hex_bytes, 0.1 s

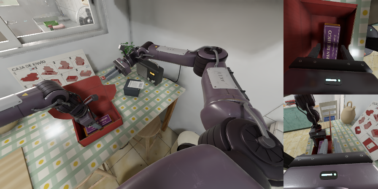R -182 337 455, -77 32 -55, -57 2 82, 20. L -249 517 292, 21 97 15, 58 0 -82, 68. Base. Camera 590, 0 72 69, 100 0 0

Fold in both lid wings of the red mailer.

83680489C800800800D1C79880675483581079E70F800800800
